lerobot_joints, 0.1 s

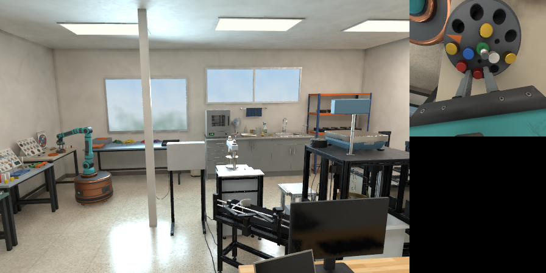R joints 30 -10 115 0 75 41, 483 -240 57, 0 0 -100, 95 33 0, 26. Base. Camera -508 4426 897, -33 -93 -16, -94 33 -1
{"j1.pos": 29.6, "j2.pos": -9.8, "j3.pos": 115.1, "j4.pos": -0.2, "j5.pos": 74.7, "j6.pos": 41.5, "grip.pos": 24, "forward.pos": 0.0, "left.pos": 0.0, "turn_left.pos": 0.0}

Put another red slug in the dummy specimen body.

{"j1.pos": 29.6, "j2.pos": -9.8, "j3.pos": 115.2, "j4.pos": -0.2, "j5.pos": 74.6, "j6.pos": 41.5, "grip.pos": 31, "forward.pos": 0.0, "left.pos": 0.0, "turn_left.pos": 0.0}
